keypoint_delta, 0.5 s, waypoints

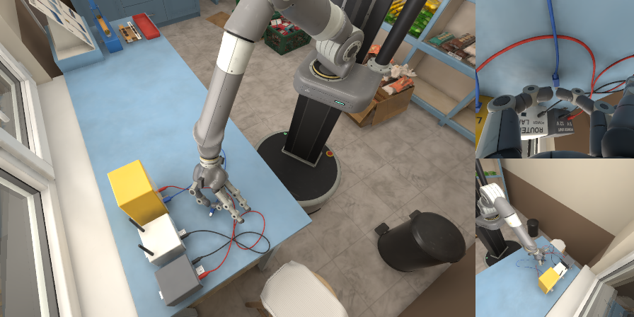R -97 773 309, -4 89 -45, 92 -14 -36, 4, tips 0 -15 158, 30 125 156, 0 12 160, -30 125 157. Camera 1561, 0 84 55, 100 0 0

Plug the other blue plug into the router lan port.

R495506500502501500511499500t500500500i500500500m500500500r500500500
